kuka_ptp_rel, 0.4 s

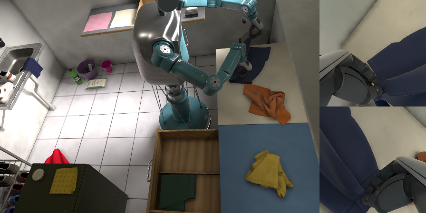R joints 65 27 -73 95 52 -91 72, 463 -100 886, -43 7 -90, 89 -15 -43, 1, tips 16 40 123, 22 55 125, 5 56 125. L joints 70 27 -60 79 54 -87 33, 560 164 944, -35 6 -94, -92 16 35, 0, tips 17 -43 123, 21 -57 125, 4 -54 124. Torso joints 337. Base. Camera 355 -1178 2121, -25 55 -79, 97 10 -24

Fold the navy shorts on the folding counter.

R: PTP_REL {A1 -0.29, A2 -0.93, A3 -0.09, A4 -3.76, A5 -0.41, A6 1.71, A7 -1.56}
R: GRIP(0.5)
L: PTP_REL {A1 0.57, A2 -5.69, A3 -1.00, A4 -12.87, A5 -1.46, A6 5.69, A7 -5.92}
